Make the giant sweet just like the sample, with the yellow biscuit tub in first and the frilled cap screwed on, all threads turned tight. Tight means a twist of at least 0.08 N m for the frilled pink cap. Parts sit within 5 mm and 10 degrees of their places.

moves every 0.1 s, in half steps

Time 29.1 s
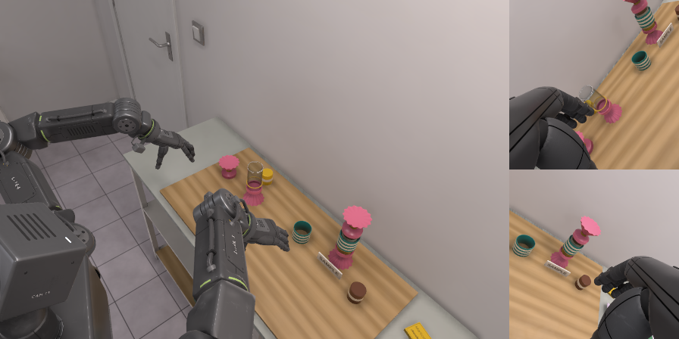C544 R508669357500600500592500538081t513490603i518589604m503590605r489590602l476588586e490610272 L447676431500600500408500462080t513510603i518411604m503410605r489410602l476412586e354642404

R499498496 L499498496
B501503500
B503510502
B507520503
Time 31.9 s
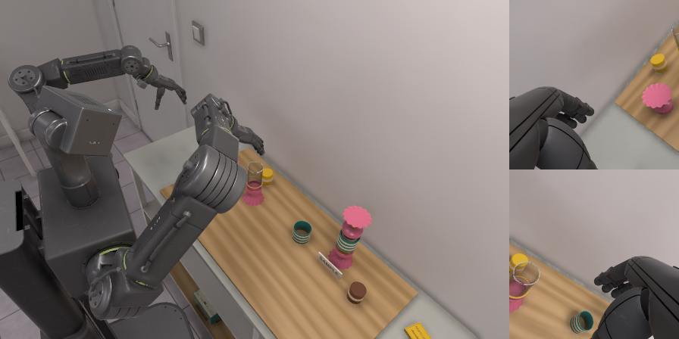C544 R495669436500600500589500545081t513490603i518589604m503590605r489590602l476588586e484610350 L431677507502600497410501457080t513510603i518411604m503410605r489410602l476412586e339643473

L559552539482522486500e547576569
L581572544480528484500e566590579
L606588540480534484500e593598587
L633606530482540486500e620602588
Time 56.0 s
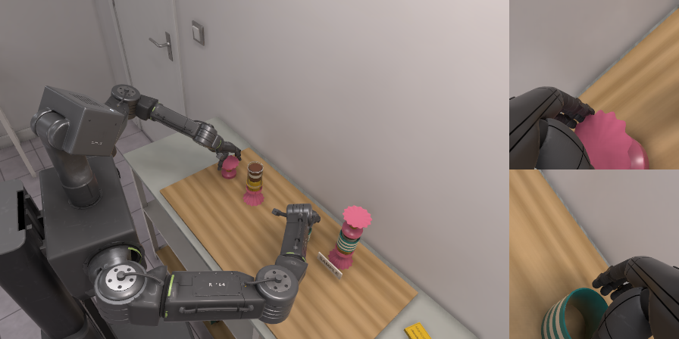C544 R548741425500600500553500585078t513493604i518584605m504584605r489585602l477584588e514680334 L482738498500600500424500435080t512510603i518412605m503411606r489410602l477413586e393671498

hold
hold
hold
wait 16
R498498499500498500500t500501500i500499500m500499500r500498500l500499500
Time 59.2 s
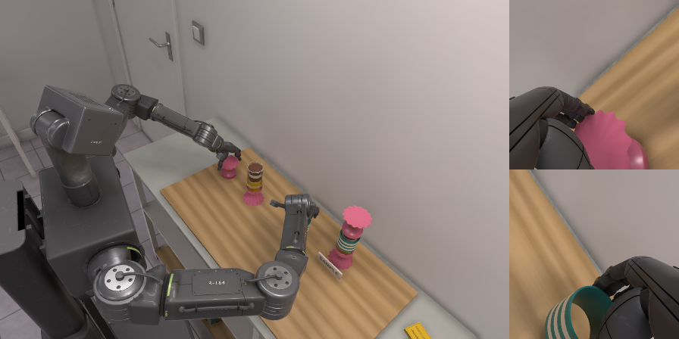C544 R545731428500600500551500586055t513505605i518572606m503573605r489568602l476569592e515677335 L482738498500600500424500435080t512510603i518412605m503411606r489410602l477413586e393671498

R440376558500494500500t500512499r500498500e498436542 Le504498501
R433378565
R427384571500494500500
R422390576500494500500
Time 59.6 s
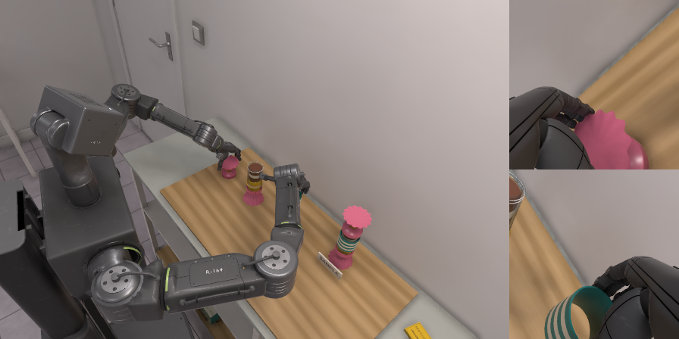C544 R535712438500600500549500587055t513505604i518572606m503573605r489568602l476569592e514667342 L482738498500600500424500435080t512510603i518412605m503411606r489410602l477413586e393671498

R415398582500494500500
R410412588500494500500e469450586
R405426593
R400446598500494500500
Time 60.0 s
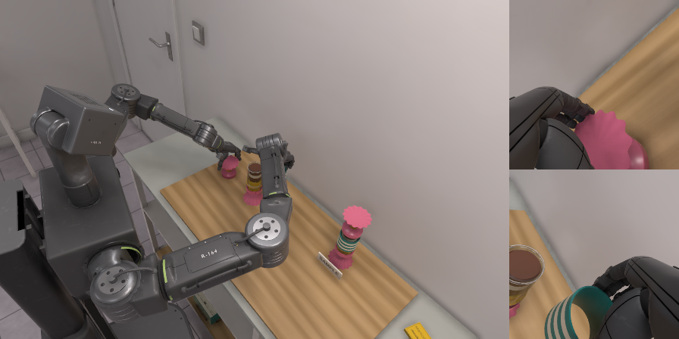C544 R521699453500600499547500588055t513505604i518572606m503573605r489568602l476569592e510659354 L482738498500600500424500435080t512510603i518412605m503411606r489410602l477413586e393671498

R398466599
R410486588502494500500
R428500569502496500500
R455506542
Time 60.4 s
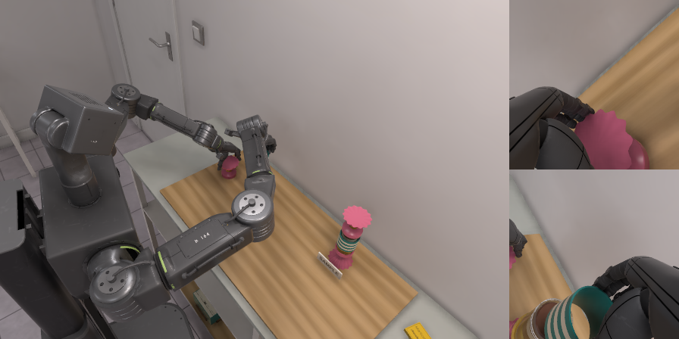C544 R508696466500600499544501590055t513505604i518572606m503573605r489568602l476569592e503657368 L482738499500600500424500435080t512510603i518412605m503411606r489410602l477413586e393670498

hold
hold
hold
R497498497
hold
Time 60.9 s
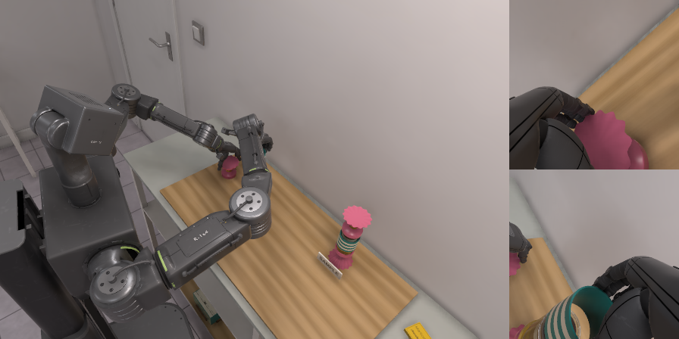C544 R506697468500600500544500590055t513505604i518572606m503573605r489568602l476569592e501658371 L482738498500600500424500435080t512510603i518412605m503411606r489410602l477413586e393670498

hold
hold
hold
hold
Rt499512500i499494500r500498500
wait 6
R499516496
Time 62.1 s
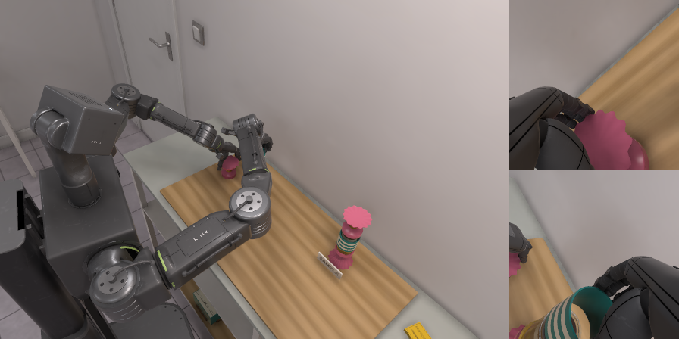C544 R506697468500600500544500590055t513505605i517572606m503573605r489568602l476569592e501658371 L482738498500600500424500435080t512510603i518412605m503411606r489410602l477413586e393670498

R499532496502500500500e502510500
R499550496e503522503
R499560496e503528503
R499564496e502534501
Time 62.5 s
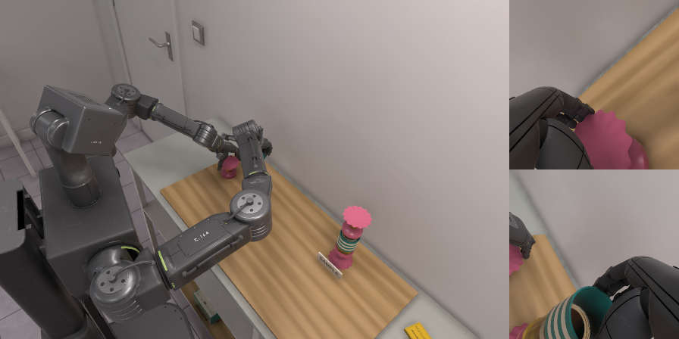C544 R506703468500600500544500590055t513505605i517572606m503573605r489568602l476569592e502660371 L482738498500600500424500435080t512510603i518412605m503411606r489410602l477413586e393670498

R499566496
R497568497e501548504
R499566496e499556504
R499562496e499556502
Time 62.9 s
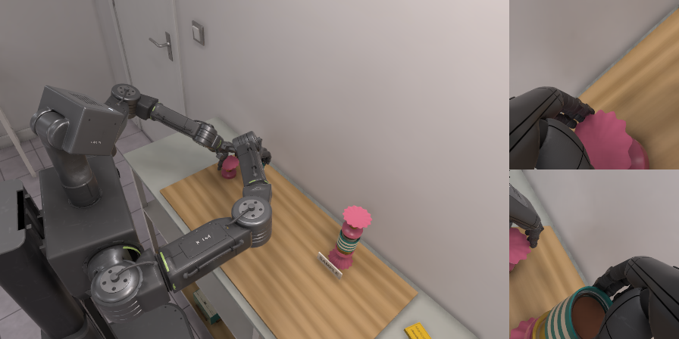C544 R506713468500600500544500590055t513505605i517572606m503573605r489568602l476569592e502666371 L482738498500600500424500435080t512510603i518412605m503411606r489410602l477413586e393671498

R499556496e497542505
R499538496e497526505
Re497514505
hold
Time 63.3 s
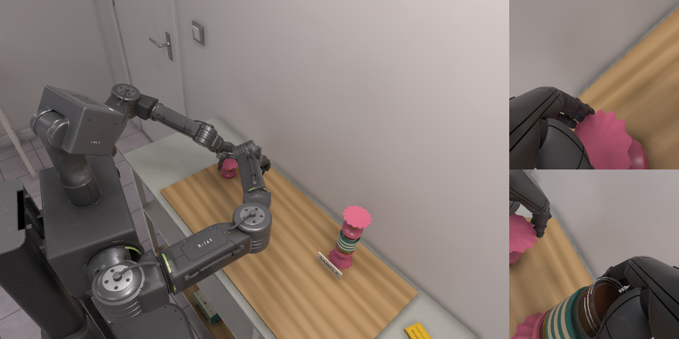C544 R506721468500600500544500590055t513505605i517572606m503573605r489568602l476569592e502672371 L482738498500600500424500435080t512510603i518412605m503411606r489410602l477413586e393671498

hold
hold
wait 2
Rt499513499m501496499
hold
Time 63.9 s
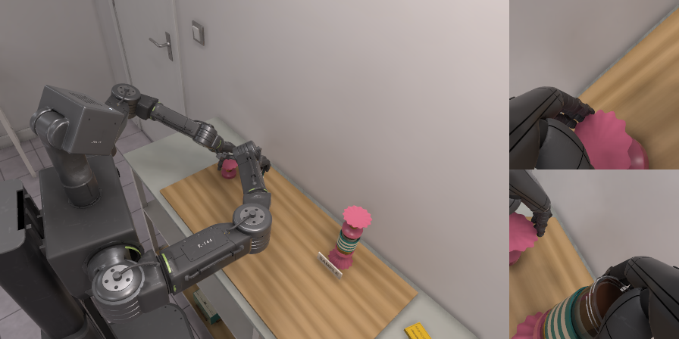C544 R506721468500600500544500590055t512505605i517572606m503573605r489568602l476569592e502672371 L482738498500600500424500435080t512510603i518412605m503411606r489410602l477413586e393670498

hold
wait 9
Rt500512500 Lt500499501i500501500r500501500
Rt500506500i500497500m500498500r500499500 L498498499t500490502i500506501m500506500r500506500l500504502
Rt500499500i500501500m500501500r500501500 Li500511500m500512499r500512500l500509504
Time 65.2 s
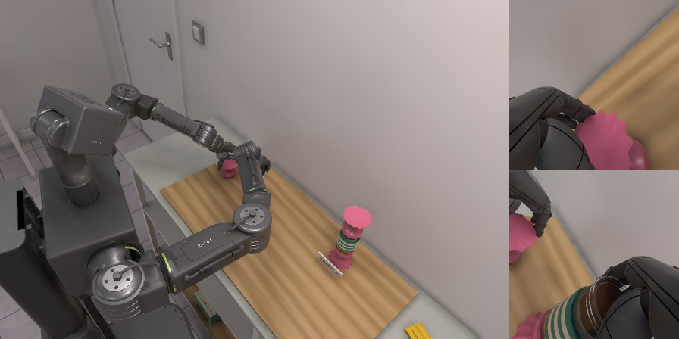C544 R506721468500600500544500590055t512505605i517572606m504573605r489568602l476569592e502672371 L482738498500600500424500435080t512509604i518415606m503412606r489412602l477413587e393670498

R499496496l500501500 Lt500497501i500498500r500511500l500508504
Rt500499500i500502500m500502500r500502500l500502500 L498498499t500497501m500497500r500502500l500501501
R499492496t500498500i500502500m500502500r500503500l500503500 Lt501491502i500500501m500494501
R499486496t500497500i500503500m500503500r500504500l500504500 Lt500487502i499507502m500497500
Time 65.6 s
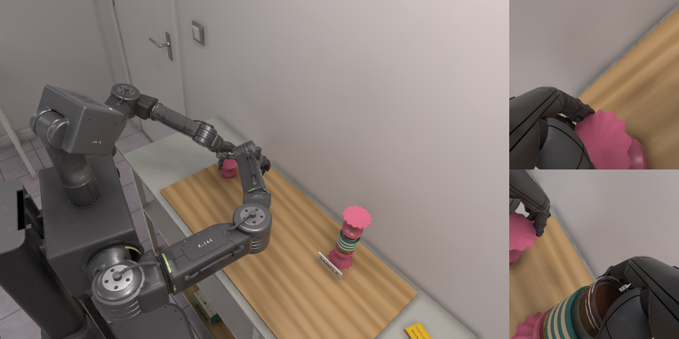C544 R506721468500600500544499590060t512503604i518575606m504575605r489570602l476571592e502672371 L482738499500600500424500435078t513506604i518414605m503416606r489419603l476419589e393670498

R499468496t500492500i500509500m500508500r500513500l500512497 L500496498t500487502i499508502r500501500
R500448498t500488499i500511500m500513500r500516500l500515494 L500494498r500501500
R500432498t500490499r500516500 L500486498t500489501i500510502m500501500
R499424496502502501500i500506499m500507500l500506497 L500480498r500501500
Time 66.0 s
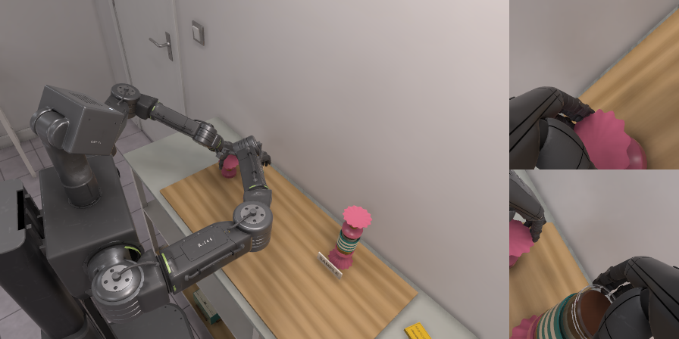C544 R507715468500600500544499590081t512491604i518586605m504587605r489586603l477584588e502669371 L482737499500600500424500435075t512503605i518414605m503417605r489418602l476418589e393670498

R506432492510506506500 L499480496i500509502
R514448488517512512500 L499482496
R529466483525520519500 L501468494500494500500
R538478477530524524500 L502446493500488500500
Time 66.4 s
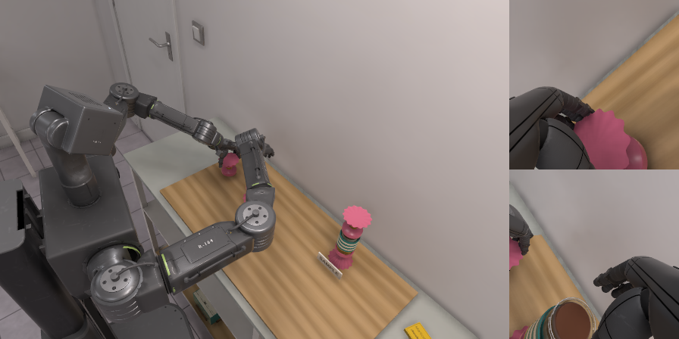C544 R508706467496600507549496587081t512490603i518588605m503590605r489591602l476588586e505666367 L482734499500600500424500435074t512503605i518415605m503417605r489418602l476418589e392669498

R542490471533526525500 L509410486500478500500
R542500467533526527500e530532437 L517382477500468500500
R538510462535526526500 L526366465500462500500e554446493
R533518459535526526500 L534360455500458500500e571420487
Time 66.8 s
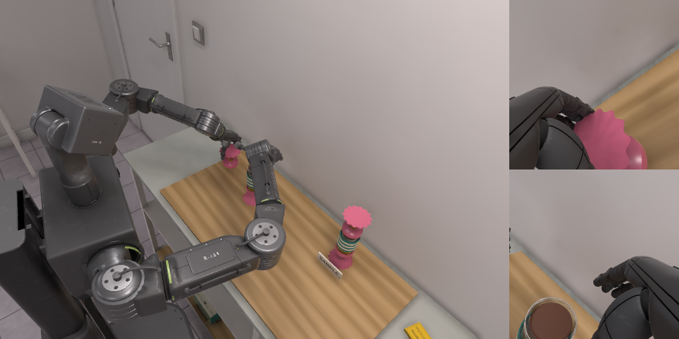C544 R514705464485595526561488578081t512490603i518587605m503590605r489591602l476588586e509671358 L484719496500600499434500425074t512503605i518415605m503417605r489418602l476418589e395665498

R527526459535526526500 L542362445500458502500e588376471
R521532458535526526500 L549364437500458502500e598340447
R511538458535526526500 L556374427502456501500e605326423
R504540458535526526500 L563388419502456501500t500490501r501502500e613332397
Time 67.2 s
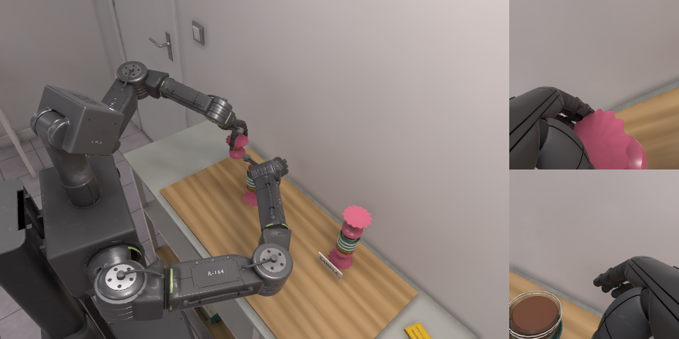C544 R518709458477586546574484566081t512490603i518587605m503590605r489591602l476588586e512680346 L492699487500600499452499412074t512503605i518415605m503417605r489418602l476418589e409644492

R499542461533526527500 L572416407502456500500e621362380
R495544462533526527500 L579448401502458500500e625396371
R490546465533526527500 L573484408502464500500e615434382
R486546468535526526500 L558508426502472500500e595464401
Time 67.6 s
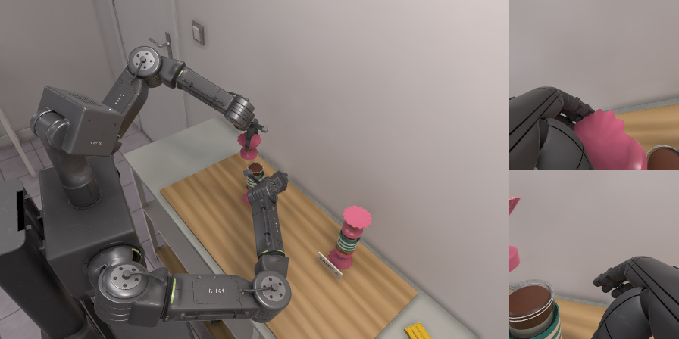C544 R518716453473572564584485552081t512490603i518587605m503590605r489591602l476588586e511693337 L503689473500600500474499403074t512503605i518415605m503417605r490419602l476418589e427625474

R483544471535526526500 L536514452502482500500e563484436
R479546472535526526500 Le535496465
R475546475535526526500
R474546477535526525500
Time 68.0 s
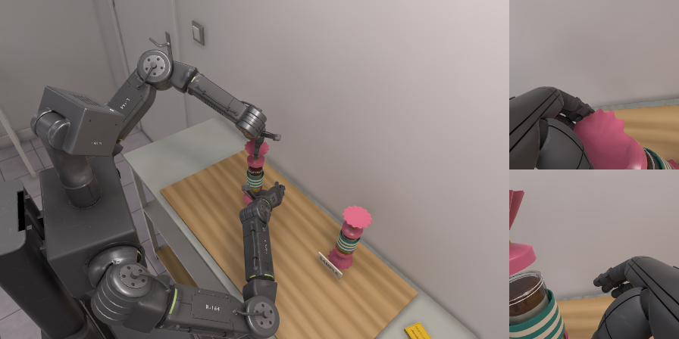C544 R515722449474555579592489537081t512490603i518587605m503590605r489591602l476588586e504709331 L508691467500600500482500402074t512503605i518415605m503417605r490419602l476418589e434623466

R473546482535526525500 L498500499
R476546485533526525500
R479540491530522522500
R483532496523518517500
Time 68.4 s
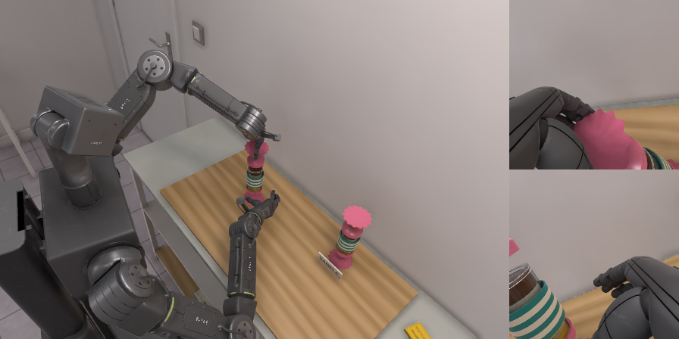C544 R512729448479537591597497523081t512490603i518587605m503590605r489591602l476588586e491725328 L508691467500600500482500402074t512503605i518415605m503417605r490419602l476418589e435623466

R489520498515512511500
Lt501491501i499509502r500503500
hold
hold
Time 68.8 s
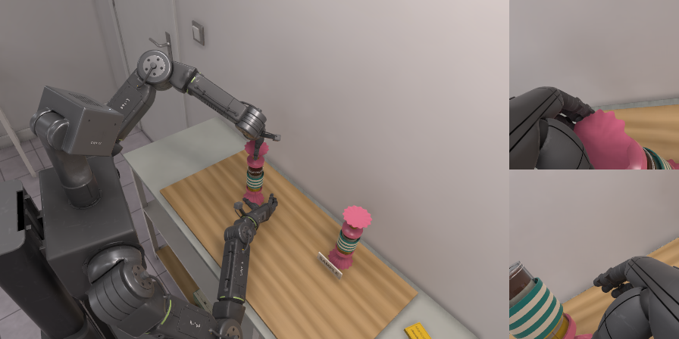C544 R511731448483530594598500518081t512490603i518587605m503590605r489591602l476588586e484730329 L508691467500600500481500402075t513504604i518415606m503417605r490420602l476418589e435623466

Lt500490502r500501500
hold
hold
hold
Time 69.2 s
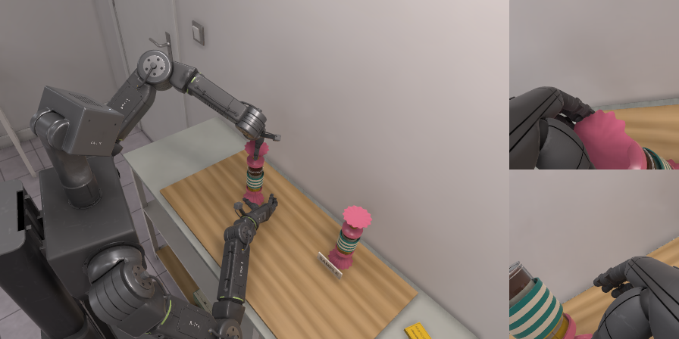C544 R511731448483530594598500518081t512490603i518587605m503590605r489591602l476588586e484730329 L508691467500600500481500402075t512504605i518416606m503417605r490420602l476418589e435623466

R498500500 L498498500
hold
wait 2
R493506522t500502501i500497501m500497500r500497500l501498501 L497506497497500497500e502500500
R488512546t500504501i500495501m500495500r500495500l501497502 L497516495495500495500e501498498
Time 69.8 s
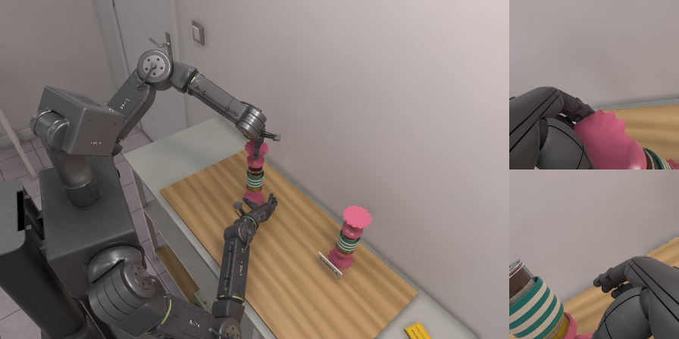C544 R511732448483530594598500518081t512490603i518587605m503589605r489590603l476587586e484730330 L508691467500600500481500402075t512504605i518415606m503417605r490420602l476418589e434623466

R482520572t500504501i500496500 L497522495
R479524583t500505501m500495500r500496500l500498501e477504584 L497524497
R482524578m500495500r500496500l500497502e476500582 L498522499
R485520567m500495500r500496500l500496502e480498569 L498520499
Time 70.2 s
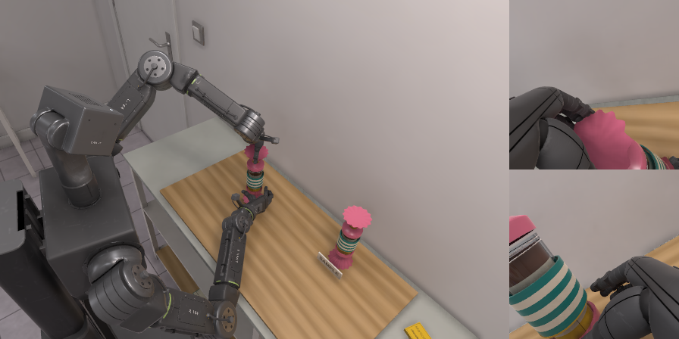C544 R508736461482530594598500518073t512496605i517580607m504582605r489583603l477583589e481731341 L508695467502600498481498402075t512504605i518415606m503417605r490420602l476418589e435623466

R488514546i500508498m500495500r500496500l500496502e484496551 L498514499500510500500
R492508529m500495500r500496500 L497508497500526500500
R495502514t500502499m500495500r500496500l500496502 L497502495500554500500
R498500507m500495500r500496500l500496502 L496502493500582500500e448520558
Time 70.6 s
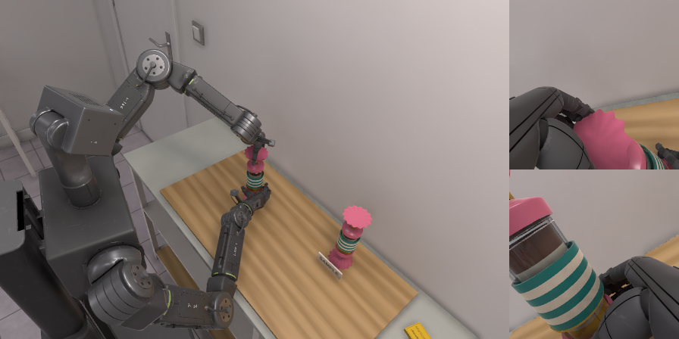C544 R507737466483530594598500518071t513498605i517587605m504576605r489578602l477578591e478731347 L508696467501600498466498406075t512504605i518415606m503417605r490420602l476418589e433624468

Rt500503500m500495500r500496500l500496501 L494504493500608500500e428556593
Rt500505500m500501500r500496500l500495501 L494504493500626500500e417578606
Rt500505500m500501500r500496500l500496500 L491502496500638500500e415582599
Rt500504500r500496500l500498499 L491502498500644500500e420574579
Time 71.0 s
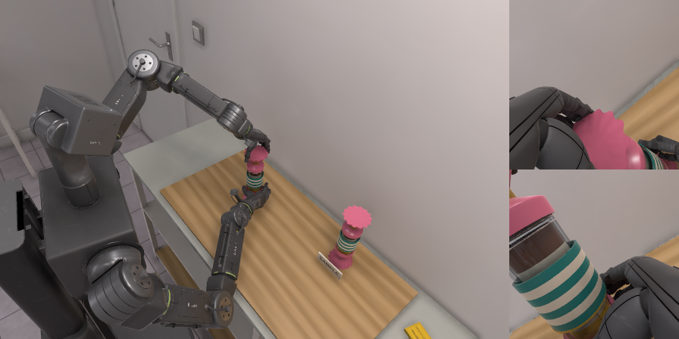C544 R507737467483530594598500518066t513503605i517587605m504576605r489573602l478570593e478731348 L507697466498600497416497446075t512504605i517415605m503417605r490419602l476418589e422632482

Rt500504500r500496500 L491502498500646498500e433572563
Rt500504500r500495500 L492502500500644498500i500507502e456576550
Rt500499500r500499500l499500500 L492502502499644496500e480580538
Rt500504500i500497501m500499500r500506500l499508499 L493502504499644496500i500510502r499501501
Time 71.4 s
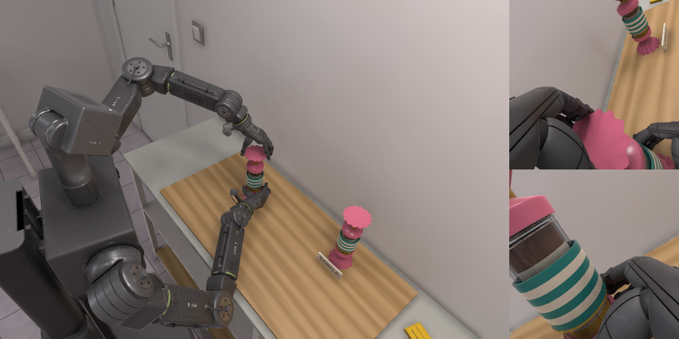C544 R507737467483530594598500518065t513504605i517587605m504576605r489570602l477570592e478731348 L506697466496600499402497519075t512503605i518413605m503417605r490419602l477418589e413643490

Rt500509500i500495502m500497500 L495504503498646499500i500509502
Rt500513500i500494502m500496500 L495504503498644499500i500510502r500502501e563568495
L496502501496632499500e573542480
Ri500496501m500495500r500499500l501499500 L496502501496614499500
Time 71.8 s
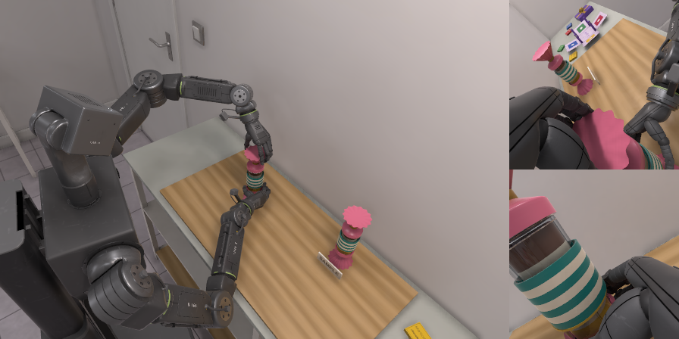C544 R507737467483530594598500518059t513507605i517581607m504576606r489576602l476578591e478731348 L505697467496600501440497580074t512503605i518415605m503417605r489419603l477418589e420653491

L498502499498578499500
Rm500494499 L497502497498544499500
hold
hold
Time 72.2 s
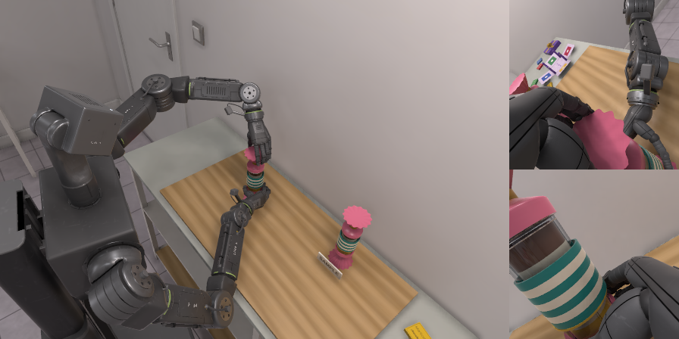C544 R507737467483530594598500518058t513507605i517579607m504576605r489575602l477577591e478731348 L505697467498600501462498593074t512503605i518415605m503417605r489419603l476418589e426655489

hold
Rt501510499
Rt501513499i500499500 Lt501493501i500507502r500501500
Rt501516498i500497500m500493499 Lt500498501i500502501r500501500
Ri500497500 Lt500501500i500499500m500499500r500499500
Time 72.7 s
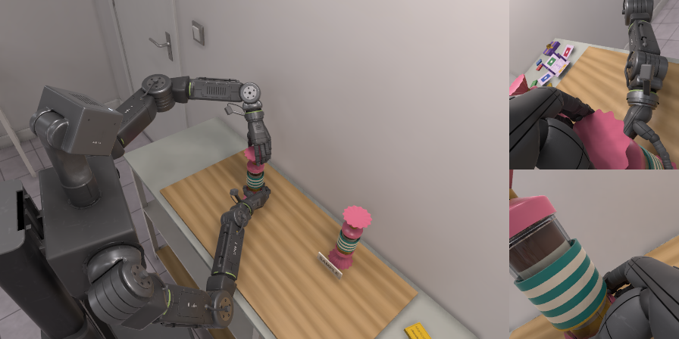C544 R507737467483530594598500518056t513507605i517576608m504576605r489575602l477577591e478731348 L505697467498600501463499593077t511505605i518413605m503417605r489419603l476418589e426655488

Rt501517498m500492499l500499501 Lm500498500r500498500l500499499
Rm500492500 Lt500501500i500499500m500497500r500497500l500498499
L498500499i500499500m500497500r500497500l500497499
L500498498t501503499i500498499m500496500r500496500l500495498
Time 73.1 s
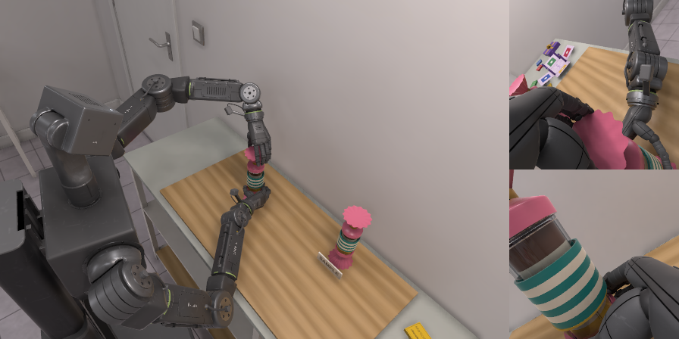C544 R507737467483530594598500518056t513508605i517576608m504576605r489575602l477576591e478731348 L505697467498600500463499593080t511507604i518411604m503414605r489416603l477416588e426655489

L501488498502494500500
L503478497501484498500l500498499
L505470497501452496500m500498500r500497500l499497498
L507470496501418494500t500501500e443466518
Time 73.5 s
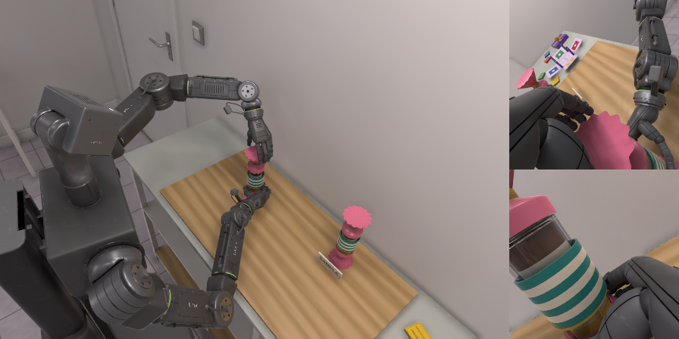C544 R507737467483530594598500518056t513508605i517576608m504576605r489575602l477576591e478731348 L506695467498600501455498590080t512509604i518410604m503411605r489413603l477414587e425654489

L506478499501390496500t500502500l500498499e432456518
L503486497499374496500r501499499e432442510
L501492496499368496500e446432499
L499494494499366496500e465416482
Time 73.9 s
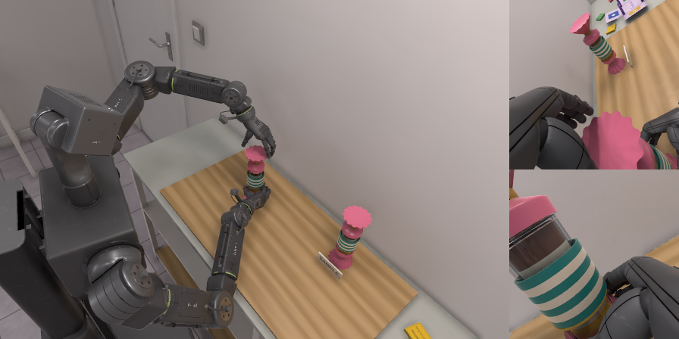C544 R507737467483530594598500518056t513508605i517576608m504576605r489575602l477576591e478731348 L507693468498600501408498539080t512511603i518410604m503410606r490411602l477413586e415646491

L499496494499366496500e488428476
L499496494499364496500
L499496496499364496500e537454464
L501496498501362496500
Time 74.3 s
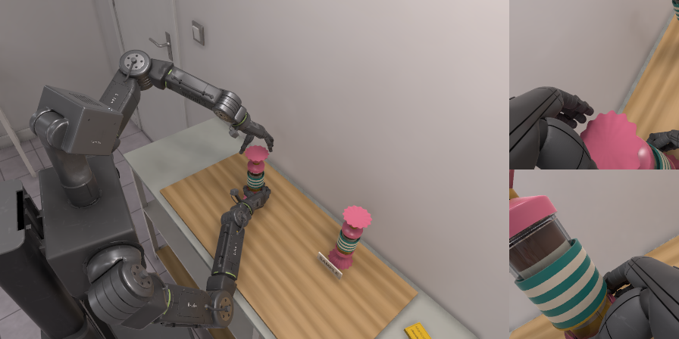C544 R507737467483530594598500518056t513508605i517576608m504576605r489575602l477576591e478731348 L506693467498600499405498469080t512510603i518410604m503410606r490410602l477412586e414635487

L501496498501362498500
L501496498503362497500e588458429
L501502498504370499500e593446408
L499510496504380499500e589440392
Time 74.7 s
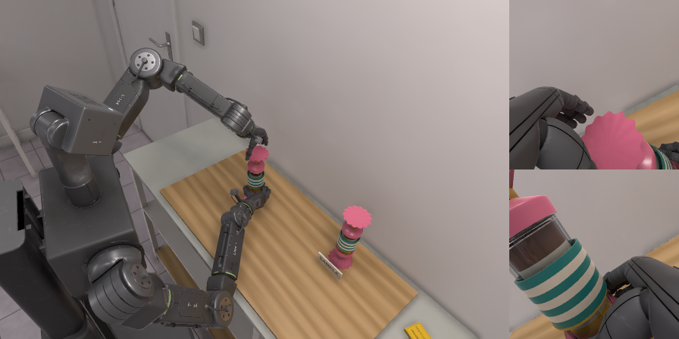C544 R507737467483530594598500518056t513508605i517576608m504576605r489575602l477576591e478731348 L507693467500600499449499414080t512510603i518410604m503410606r490410602l477412586e425628478

L499516496502408500500e574456406
L497518497502438500500
L498514499502466500500
hold
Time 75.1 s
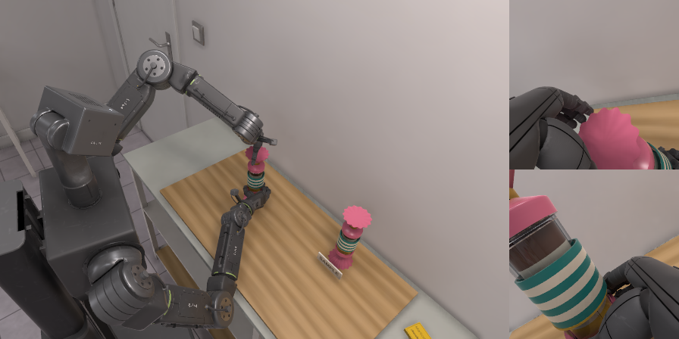C544 R507737467483530594598500518056t513508605i517576608m504576605r489575602l477576591e478731348 L507696467501600500480500402080t512510603i518410604m503410606r490410602l477412586e434623466

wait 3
Rt500516498
hold
L499498496
hold
L499500496
hold
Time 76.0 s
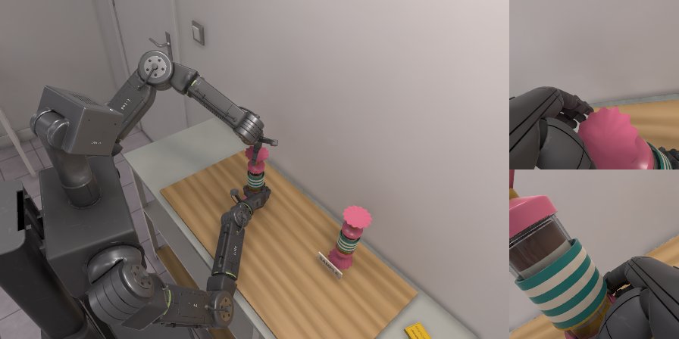C544 R507737467483530594598500518056t513508604i517577608m504576605r489575602l477576591e478731348 L507696467500600500482500402080t512510603i518410604m503410606r490410602l477412586e435623466

hold
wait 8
L500498498t500491502i500510502m501506500r500506500l500504502
L502498500500502500500m501511500r500512500l500508504
L502498500500504500500t500492501m500511500r500512500l500508504
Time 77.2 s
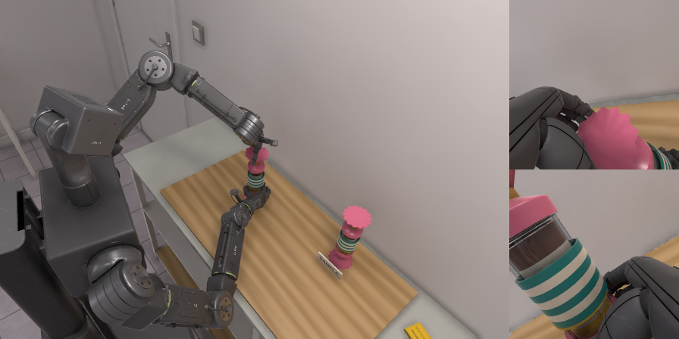C544 R507737467483530594598500518056t513508604i517577608m503576605r489575602l477576591e478731348 L507696467500600500481500402076t512506604i518416605m504418606r490419602l477418589e435623466

L502498500500510500500t501496501i500503501m500498500r500504500l500503502
L500498498500536500500t501489502i500506501m500496500
L500498498500566500500t500481502i500510502m500499500
L497500497500602500500t500480502i500512502m500503500e434528576
